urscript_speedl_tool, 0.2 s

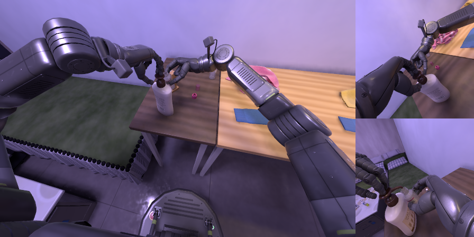R -45 314 433, -73 55 -39, -53 -11 84, 29, tips 14 24 124, 23 67 126, 5 67 125, -10 43 56, -22 42 51. L -86 252 361, 21 94 27, -58 34 -74, 29, tips 15 -25 124, 23 -69 125, 6 -69 124, -10 -40 66, -21 -39 60. Base. Camera 460, -2 81 58, 100 3 0

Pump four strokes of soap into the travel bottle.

speedl(in_tool([-0.003, 0.002, 0.000, 0.00, 0.00, 0.00]), a=5) # right
rq_move(218) # right
set_thumb([0.000, 0.000, 0.000]) # right
set_index([0.000, 0.000, 0.000]) # right
set_middle([0.000, 0.000, 0.000]) # right
set_ring([0.000, 0.000, 0.000]) # right
set_little([0.000, 0.000, 0.000]) # right
speedl(in_tool([-0.001, -0.024, -0.064, 0.00, 0.00, 0.00]), a=5) # left
rq_move(180) # left
set_thumb([0.000, 0.000, 0.000]) # left
set_index([0.000, 0.000, 0.000]) # left
set_middle([0.000, 0.000, 0.000]) # left
set_ring([0.000, 0.000, 0.000]) # left
set_little([0.000, 0.000, 0.000]) # left
set_base([0.000, 0.000, 0.00])
